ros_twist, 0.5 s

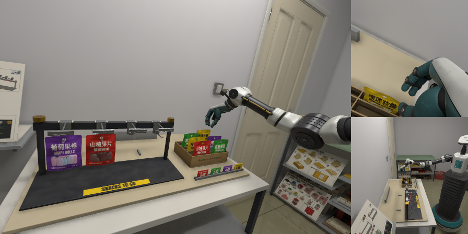R 526 -669 1011, 18 19 -97, 74 -68 0, 18, tips 15 30 124, 24 63 126, 6 63 125, -10 40 66, -22 39 59. Base. Camera 444 200 1230, 30 -92 -24, -93 -34 14

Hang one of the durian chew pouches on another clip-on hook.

twist: {linear: {x: 0.000, y: 0.000, z: -0.021}, angular: {x: 0.00, y: 0.00, z: 0.00}}
gripper: {position: 0.018}
thumb: {thumb_x: 0.000, thumb_y: 0.000, thumb_z: 0.000}
index: {index_x: 0.000, index_y: 0.000, index_z: 0.000}
middle: {middle_x: 0.000, middle_y: 0.000, middle_z: 0.000}
ring: {ring_x: 0.000, ring_y: 0.000, ring_z: 0.000}
little: {little_x: 0.000, little_y: 0.000, little_z: 0.000}
cmd_vel: {linear: {x: 0.000, y: 0.000}, angular: {z: 0.000}}
